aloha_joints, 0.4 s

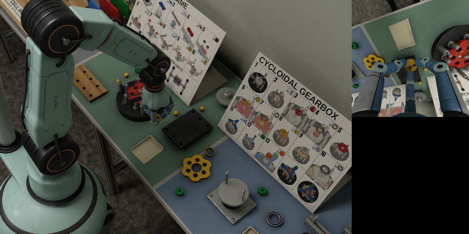R joints 2 1 134 -1 37 -45, 306 -14 123, -1 -2 -100, 71 70 -2, 21, tips 0 -18 146, 17 10 146, -16 9 146. Torso joints 270. Base. Camera -164 -708 1265, 37 46 -81, 78 -62 0
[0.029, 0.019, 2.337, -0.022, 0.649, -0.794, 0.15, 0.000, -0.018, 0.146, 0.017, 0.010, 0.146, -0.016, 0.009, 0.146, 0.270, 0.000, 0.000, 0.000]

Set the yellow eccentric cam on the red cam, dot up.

[-0.280, 0.112, 2.198, -0.059, 0.703, -0.314, 0.05, 0.000, -0.008, 0.141, 0.004, 0.003, 0.139, -0.004, 0.002, 0.139, 0.270, 0.000, 0.000, 0.000]
